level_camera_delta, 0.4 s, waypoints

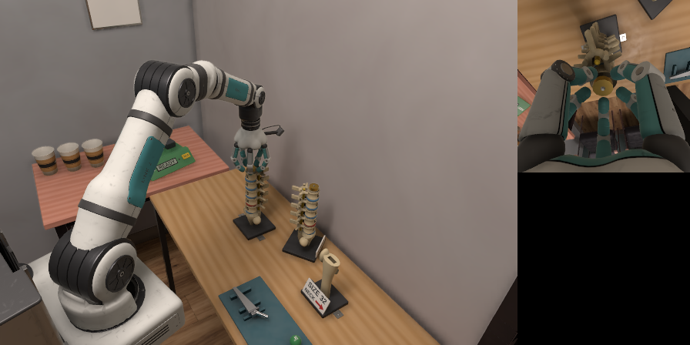R -21 692 1054, 0 100 0, -61 0 -79, 39, tips 0 -27 147, 27 -8 147, 16 22 147, -17 23 147, -27 -8 147. Base. Camera 963, 0 56 83, 100 -1 0

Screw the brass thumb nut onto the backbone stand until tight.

R500500500500501500490t500505500i495501500m497496500r503496500l506502500
